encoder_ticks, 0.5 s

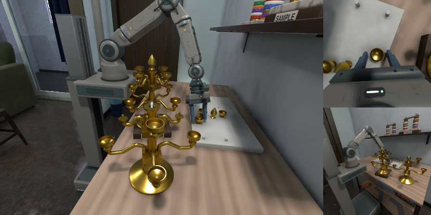R joints -4 49 -24 109 2 11 54, 556 -202 52, 15 -34 -93, -91 -41 0, 56. Torso joints 576. Base. Camera 439 -885 439, -9 89 -45, 99 12 3
2003,2608,1770,3293,2066,2176,2661,56,576,0,0,2048

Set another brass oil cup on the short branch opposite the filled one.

2003,2608,1770,3294,2067,2175,2661,16,576,0,0,2048
